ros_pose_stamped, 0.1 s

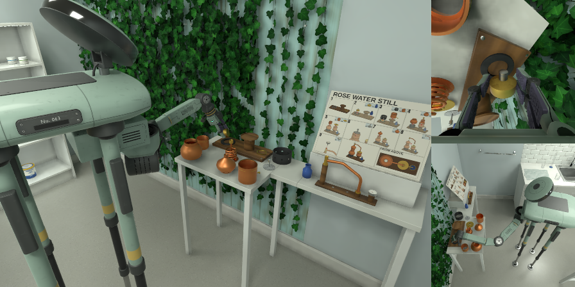R 851 346 83, 47 -15 -87, 71 65 27, 50. Base. Camera -50 -824 724, 52 73 -44, 81 -59 -2
pose: {position: {x: 0.8514, y: 0.3456, z: 0.0834}, orientation: {x: 0.418, y: 0.872, z: 0.034, w: 0.252}}
gripper: {position: 0.0504}
base: {forward: 0.0000, left: 0.0000, turn_left: 0.000}

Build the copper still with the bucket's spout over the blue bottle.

pose: {position: {x: 0.8521, y: 0.3444, z: 0.0842}, orientation: {x: 0.474, y: 0.845, z: 0.080, w: 0.234}}
gripper: {position: 0.0420}
base: {forward: 0.0000, left: 0.0003, turn_left: 0.000}
